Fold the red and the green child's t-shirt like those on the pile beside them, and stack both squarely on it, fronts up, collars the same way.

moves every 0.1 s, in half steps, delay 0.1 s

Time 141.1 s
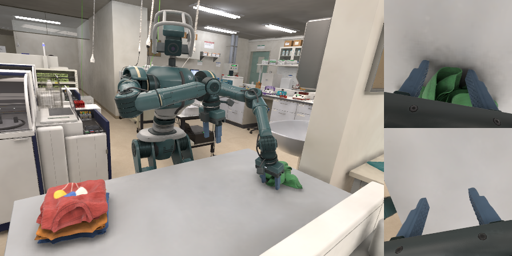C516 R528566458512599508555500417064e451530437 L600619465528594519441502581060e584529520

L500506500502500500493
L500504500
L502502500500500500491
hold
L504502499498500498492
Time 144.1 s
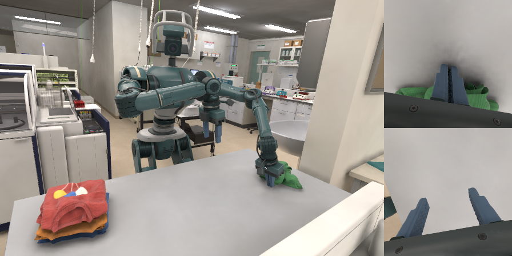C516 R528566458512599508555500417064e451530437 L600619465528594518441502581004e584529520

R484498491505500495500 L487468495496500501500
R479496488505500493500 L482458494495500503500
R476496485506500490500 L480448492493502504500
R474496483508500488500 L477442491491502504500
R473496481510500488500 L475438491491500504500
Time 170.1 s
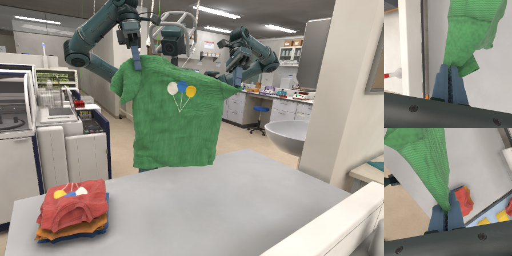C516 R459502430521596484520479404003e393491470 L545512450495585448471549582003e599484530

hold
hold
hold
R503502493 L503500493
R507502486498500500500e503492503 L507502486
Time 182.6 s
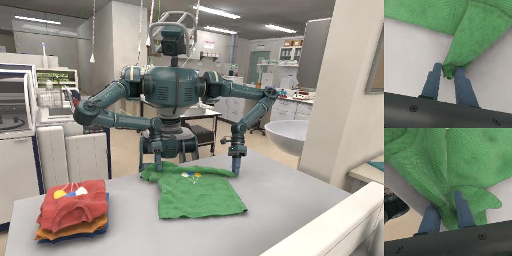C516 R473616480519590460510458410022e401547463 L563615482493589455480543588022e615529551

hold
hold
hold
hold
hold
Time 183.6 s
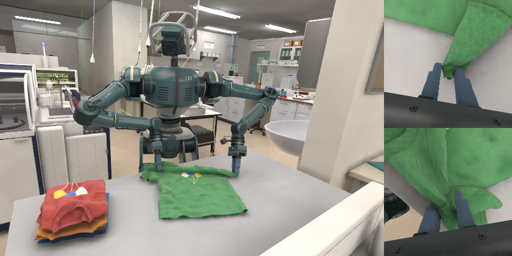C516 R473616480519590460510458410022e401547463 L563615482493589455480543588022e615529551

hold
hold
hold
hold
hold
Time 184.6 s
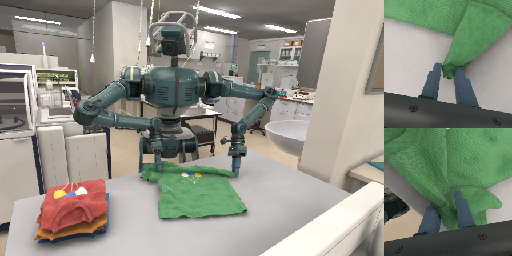C516 R473616480519590460510458410022e401547463 L563615482493589455480543588022e615529551

hold
hold
hold
hold
hold
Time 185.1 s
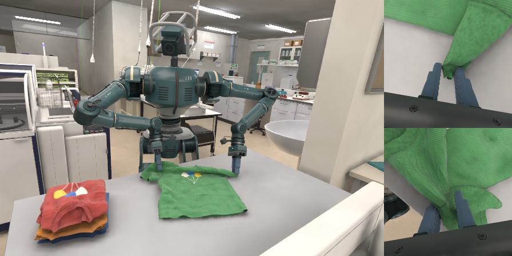C516 R473616480519590460510458410022e401547463 L563615482493589455480543588022e615529551

hold
hold
hold
hold
hold
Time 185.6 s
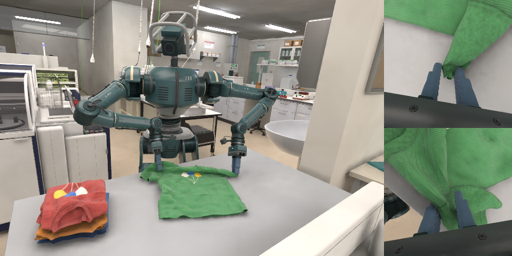C516 R473616480519590460510458410022e401547463 L563615482493589455480543588022e615529551

hold
hold
hold
hold
hold
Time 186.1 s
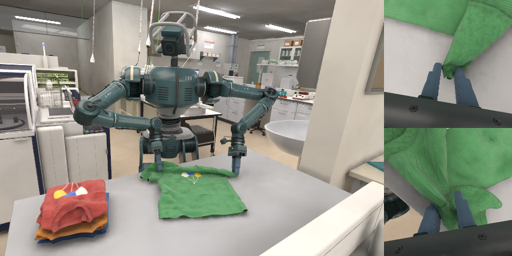C516 R473616480519590460510458410022e401547463 L563615482493589455480543588022e615529551

hold
hold
hold
hold
hold
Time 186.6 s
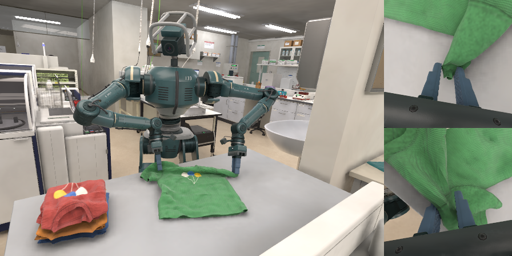C516 R473616480519590460510458410022e401547463 L563615482493589455480543588022e615529551

hold
hold
hold
hold
hold
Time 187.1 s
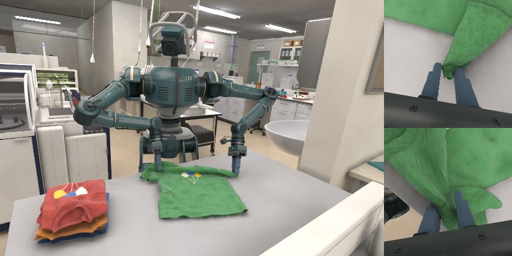C516 R473616480519590460510458410022e401547463 L563615482493589455480543588022e615529551

L500500502502500500500
R500498502506498501500 L499496504506500501500
R499494506513498501504 L495492507509500502504
R498490509515500503500 L496490509511500502500
R499488513515500503505 L498490511511500502504
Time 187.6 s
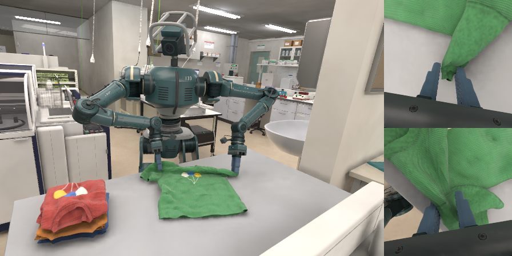C516 R473614481518593467511465407026e400545463 L562614484493591460479538590026e615528551

R499486515515498503500 L499488513511502502500
R497484515515498503500 L499486513511502502500
R497484513513498501500 L500484510509500502500
R499482513511500502505 L500484508509500502505
R500482510511500502500 L499482506508500500500
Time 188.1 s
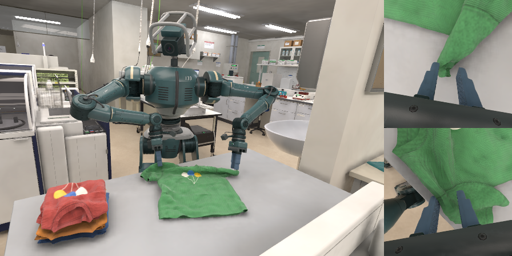C516 R473610485516597480512478403034e398541463 L562609487491595469479529594034e615526553

R499480506509500502500 L499480504508500500500
R499478504508498500500 L499478504508500500500
R497478507508498500504 L499476506509502502504
R499476504509500502500 L499474504509502502500
R499474504509500502500 L499472504508500500500
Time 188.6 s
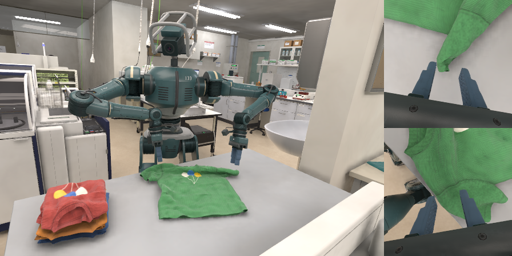C516 R472604487516598487513485402038e397537462 L562604488490596476480522596038e615524553

R500472502507500503500 L498470502508500500500
R500474502506500501500 L498470502509500502500
R500484502 L500482500
R500494500502500500503 L500494500502500500503
hold
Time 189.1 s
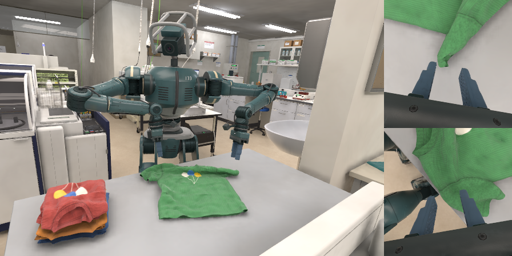C516 R472599487515599492513490401041e396533462 L562598488489598481480516597041e615523553

hold
hold
hold
B501498504
B503494517
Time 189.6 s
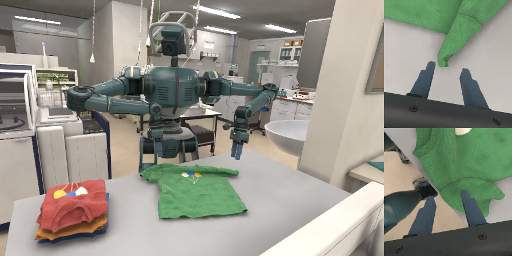C516 R473599486515599492514490401041e396533461 L562598489489598481479517596041e615523553

B505487534
B508481549
B511477560
B512475567
B512475567
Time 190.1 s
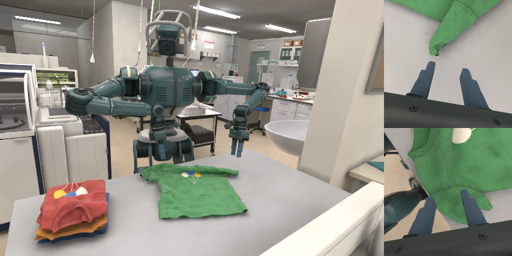C516 R478599479516599495534490406041e407533441 L565598499494598479460517590041e605523571

B511477562
B509481551
R500500500 B506487537
B503493519
hold
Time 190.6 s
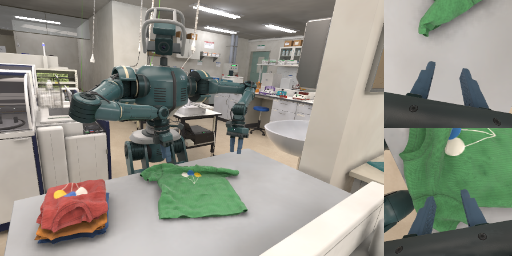C516 R482599474517599498546490412041e420533424 L566598507497598478447517583041e593523586

hold
hold
hold
hold
R505500493500504500500 L494500499502498500500
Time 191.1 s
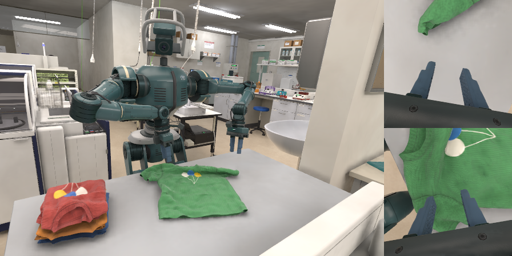C516 R482599474517599498546490412041e419533424 L566598507497598479447516583041e593523586

R511500485500510500500 L487500499502494500500
R517500476500518502500 L481500496504490501500
R522500470500524502500 L474500496504486501500
R529500463502528502500 L466500495506484501500
R533500458502532500500 L464500496506482501500
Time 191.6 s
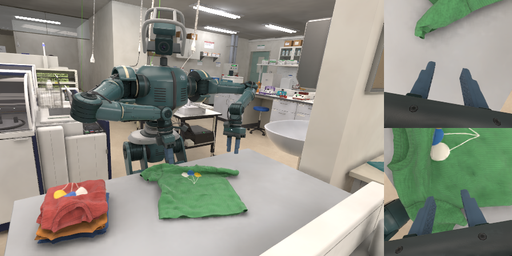C516 R487599468515599496530491405041e420533424 L560598506498598482439513578041e595523579

R535500457500532500500 L464500494506480501500
R534500460500532502503 L464502494509480502503
R533500458500534502500 L466502495509482502500
R535500457502534502500 L466502495508482500500
R536500459502534502500e525494501 L468502493506480501500
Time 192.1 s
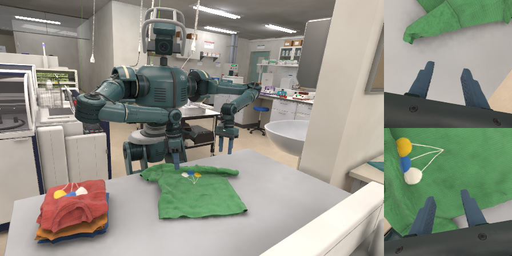C516 R497599455512599493497493400042e424534424 L549598504500599490425507566044e597524566

R536500461500534502500 L470502493507480503500
R536500461500532500500 L472502492509482502500
R536500461502532500500 L472502492508482500500
R534500461500532502500 L474502492506480501500e496500456
R534500461500534502500 L475502491507480503500e495500460
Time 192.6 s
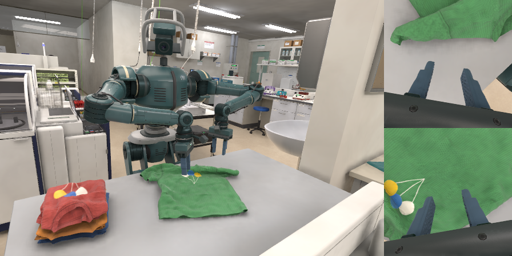C516 R505599446509599491469494405044e431534425 L543599502501600496415502553044e596525554

R537500463500534500500 L477502491507480503500e493500461
R537500463500532498503 L479502488504480501503
R537502463497532497500 L479504488502480500500
R537504463497532495500 L481504488500478500500
R537506465497532495500 L481504488500478500500
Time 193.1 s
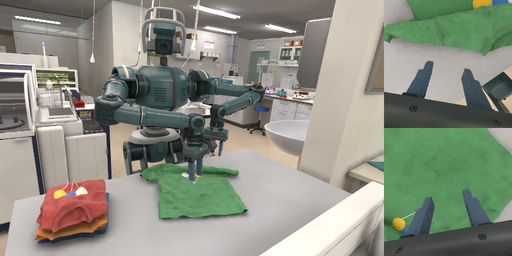C516 R515600436507599487442494419047e439535426 L537600500500600500407500536047e594526544

R538508467497532495500 L481506490500478500500
R540510468497534495500 L483508489500478500500
R540510468497534495500 L483508489500478500500
R540512468497532495500 L483510489500478500500
R540514468497532495503 L484510491500476500503
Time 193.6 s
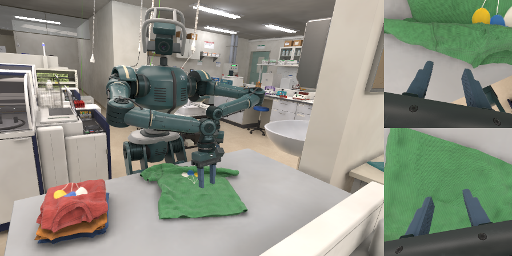C516 R525602427507598482420495441047e448537429 L532602497500600500401500515047e592529538

R542514470497532495500 L486510491500476500500
R543514472497532495500 L486510491498478500500
R541516472494532493500 L486512491498478500500
R541518472494532493500 L486512491500478500500
R539516475497530495500 L488512492500480500500
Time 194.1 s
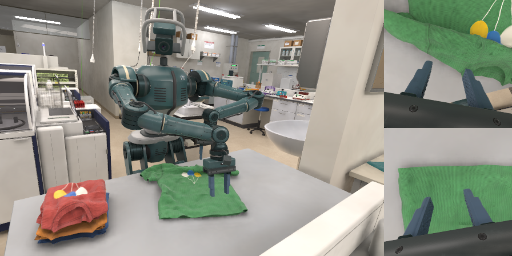C516 R536607419506597477405498468050e459540435 L528605494500600500400500494050e590533534

R534512480497526497500 L490510494500484502500
R525510484497518497500 L495508495500486502500
R516508490497512497500 L495504497500490500500
R509504494500508498500 L498502498
hold
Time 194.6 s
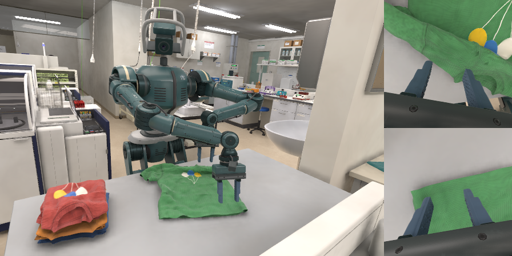C516 R542609416504597475401500483050e467542440 L527607493500600500401500483050e589535532

hold
hold
R500506500 L500512500
R500514502 L500522502e497502495
R501518506 L500526502e497506497
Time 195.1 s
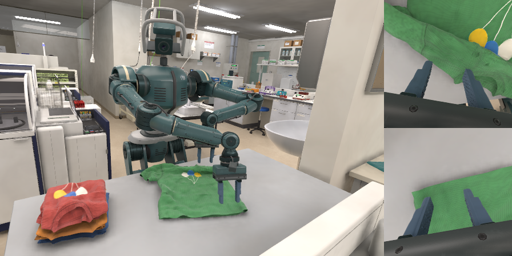C516 R542611416504597475401500484050e467542441 L527609493500600500401500483050e589535532

R501518506502498500500 L500524502
R501518504 L500524502
R501518504 L500524500
R501518504 L500524502
R501516504 L500524502
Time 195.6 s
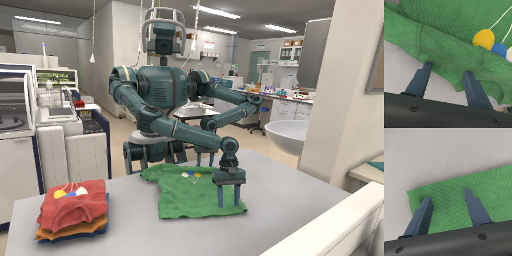C516 R542615417505597476401500483050e468545442 L527616494500600500401500483050e588539532

hold
R500502500 L500504500
hold
R500500500502500502500
hold
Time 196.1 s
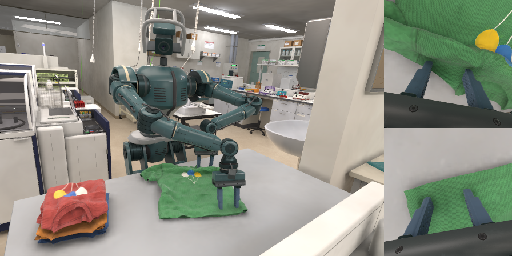C516 R542617417504597476402500483050e468545443 L527617494500600500401500483050e588540532

R500500500500500500500
hold
hold
L500502500
R500502500 L500504500
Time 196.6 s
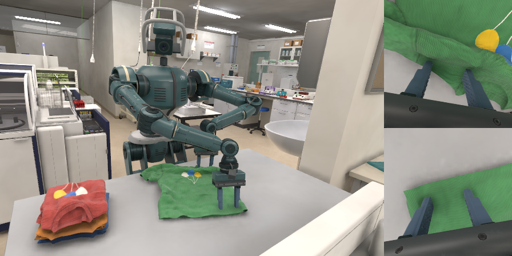C516 R542617417504597476402500483050e468545443 L527617494500600500401500483050e588540532

R500506498 L500504500
R502508498 L500506500
R502508500 L500506500
R500506500 L500506500
R500506498 L500506500
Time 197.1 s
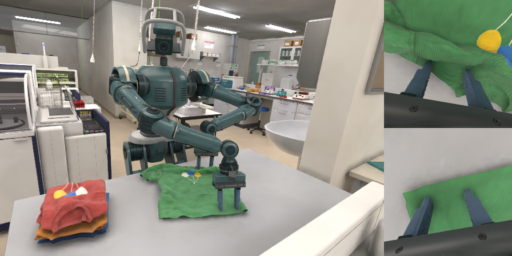C516 R543618417504597476402500483050e469546443 L527619494500600500401500483050e587541532

R500508498 L500506500
L500506500
R500508498
R500508498500500500492 L500506500500500500492
hold
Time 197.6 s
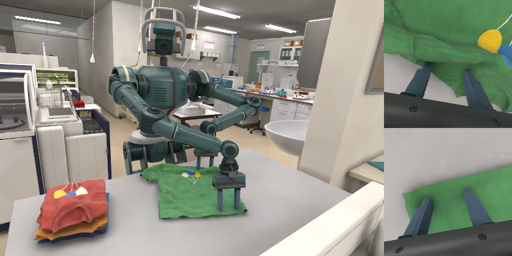C516 R542618417504597476402500483045e469546444 L527619494500600500401500483044e587541532

R502508500502500500490
L502506502
R500506502500500498510
hold
L502504502
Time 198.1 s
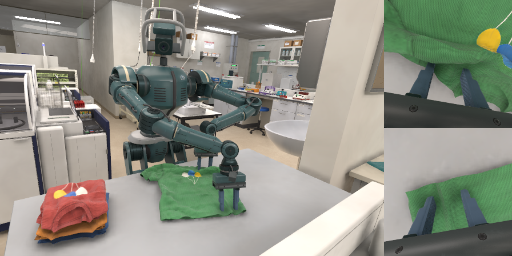C516 R543618417504597476402500483045e469546444 L527619494500600499401499483042e587541532

R500508498 L502504502502500500503
L502506502
hold
hold
hold
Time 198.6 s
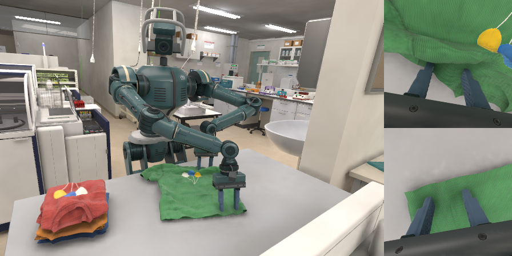C516 R543618417504597476402500483045e469546444 L527619494500600500401499484045e587541532

hold
hold
hold
hold
hold
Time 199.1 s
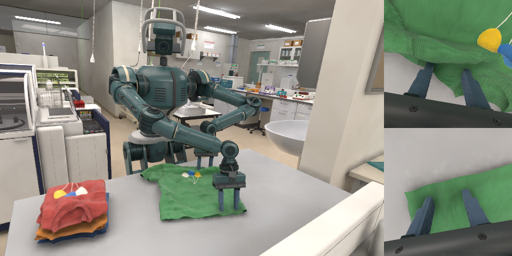C516 R543618417504597476402500483045e469546444 L527619494500600500401500484045e587541532

hold
hold
hold
hold
hold
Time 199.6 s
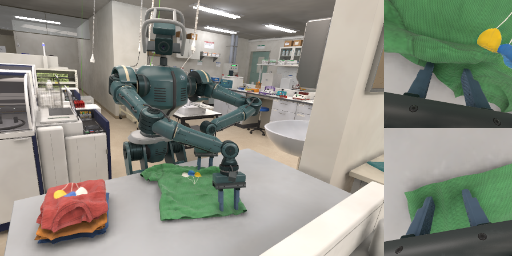C516 R543618417504597476402500483045e469546444 L527619494500600500401500484045e587541532

hold
hold
hold
hold
hold
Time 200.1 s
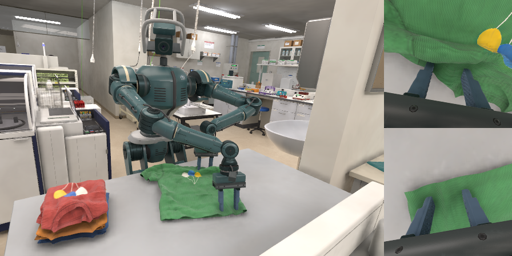C516 R543618417504597476402500483045e469546444 L527619494500600500401500484045e587541532

hold
hold
hold
hold
hold
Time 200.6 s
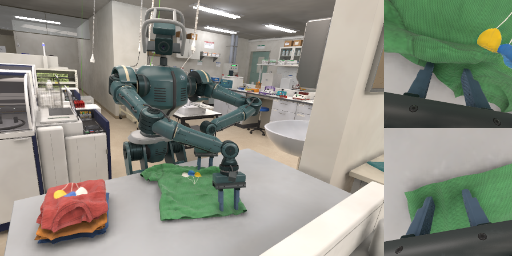C516 R543618417504597476402500483045e469546444 L527619494500600500401500484045e587541532

hold
hold
hold
hold
hold
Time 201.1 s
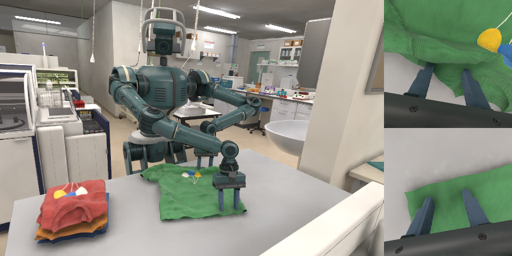C516 R543618417504597476402500483045e469546444 L527619494500600500401500484045e587541532

hold
hold
hold
hold
hold
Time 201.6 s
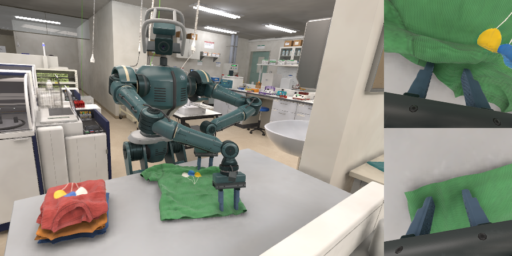C516 R543618417504597476402500483045e469546444 L527619494500600500401500484045e587541532

hold
hold
hold
hold
hold
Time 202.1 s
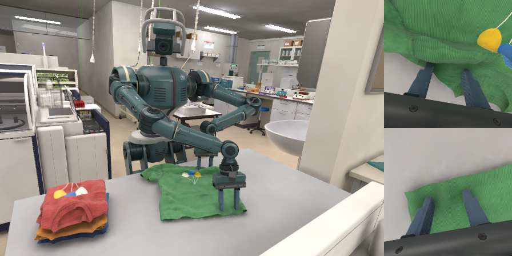C516 R543618417504597476402500483045e469546444 L527619494500600500401500484045e587541532

hold
hold
hold
R500508498502500500491 L500506502500500498492
hold
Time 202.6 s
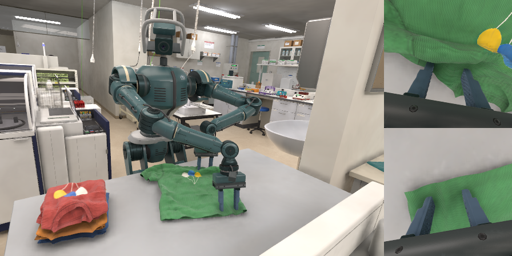C516 R543618416504597476402500483040e469546444 L527619494500600499401500483042e587541532

R500508500
R500508502500500500503
R500508502500500500496 L502506500502500500495
hold
hold
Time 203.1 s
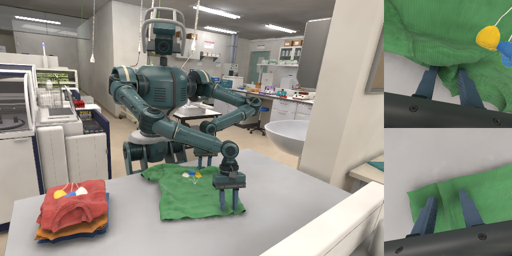C516 R543618417504597476402500482032e469546444 L526619494500600500401500484032e587541532

R500508500
R500510500500500500494 L502506502500500500494
hold
R500508500
hold
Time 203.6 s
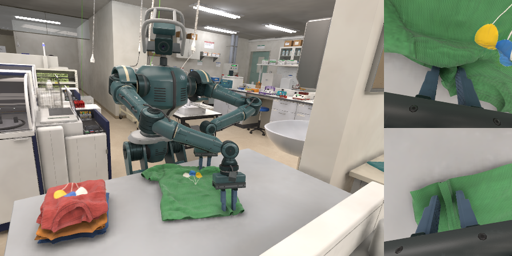C516 R543618416504597476402499482026e469546444 L526619494500600499401499484027e587541532

R500508500502502500494 L502506502502500500494
hold
hold
hold
R500508500500500498494 L502506500500498498494
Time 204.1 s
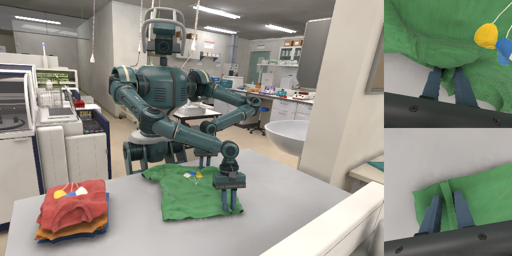C516 R543618416504597476401500483021e469546444 L526619494500600500401499484021e587541532

hold
hold
hold
R500510500502500502495 L502506502502500500495
hold
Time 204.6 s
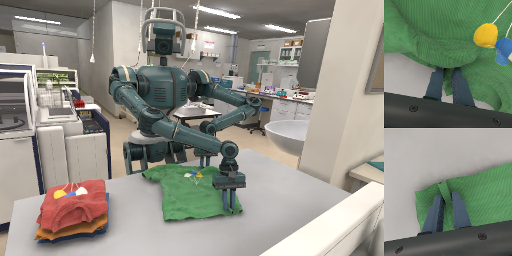C516 R543618416504597476401500483010e469546444 L527619494500600500401500483011e587541532

R500508502500500500496 L502506500500500500497
hold
hold
hold
hold
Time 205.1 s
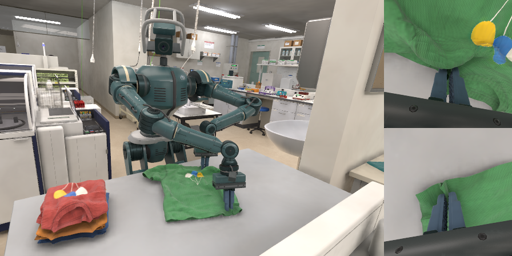C516 R543618417504597476401500483005e469546444 L526619494500600499401500483006e587541532

hold
hold
hold
hold
hold
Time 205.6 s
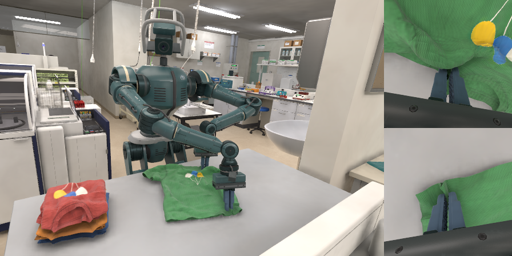C516 R543618417504597476401500483005e469546444 L526619494500600499401500483006e587541532

hold
hold
hold
hold
hold
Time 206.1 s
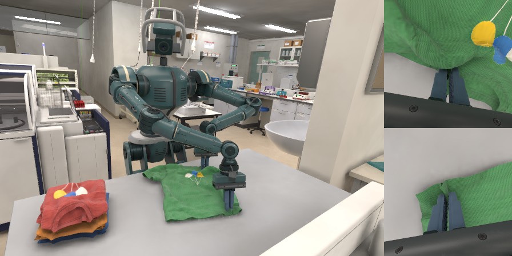C516 R543618417504597476401500483005e469546444 L526619494500600499401500483006e587541532

hold
hold
hold
hold
hold
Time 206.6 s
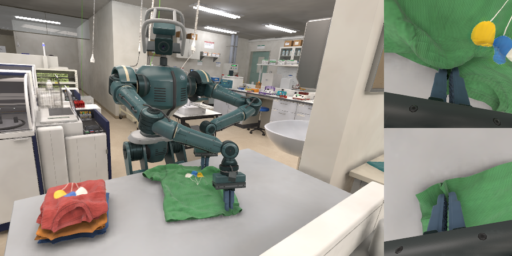C516 R543618417504597476401500483005e469546444 L526619494500600499401500483006e587541532

hold
hold
hold
hold
hold
